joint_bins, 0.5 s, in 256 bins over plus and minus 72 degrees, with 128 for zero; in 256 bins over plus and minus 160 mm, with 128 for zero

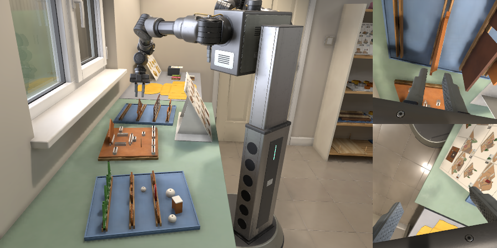R joints 113 16 -98 133 -74 16 -153, 372 -106 345, 0 0 -100, 0 100 0, 110. L joints 92 15 -131 62 -74 22 -85, 562 313 144, -26 23 -94, -66 -75 0, 26. Torso joints 834. Base. Camera -851 1136 636, 71 -59 -38, -63 -77 3

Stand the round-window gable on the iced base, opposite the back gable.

128 128 128 128 128 128 128 255 120 125 126 119 133 127 127 61 128 128 128 128
